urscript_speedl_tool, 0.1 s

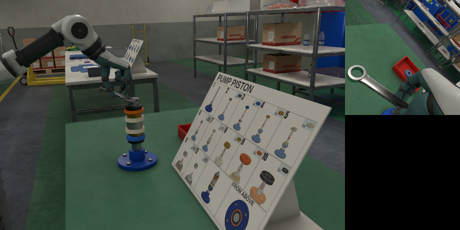R -177 209 959, 2 100 -1, 83 -1 56, 14, tips 15 31 124, 23 60 125, 7 60 125, -10 42 56, -22 41 51. Base. Camera 1209, -1 29 96, 100 4 0

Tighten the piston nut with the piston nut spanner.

speedl(in_tool([0.004, 0.017, -0.007, 0.04, 0.00, 0.13]), a=5)
rq_move(254)
set_thumb([0.000, 0.000, 0.000])
set_index([0.000, 0.000, 0.000])
set_middle([0.000, 0.000, 0.000])
set_ring([0.000, 0.000, 0.000])
set_little([0.000, 0.000, 0.000])
set_base([0.000, 0.000, 0.00])
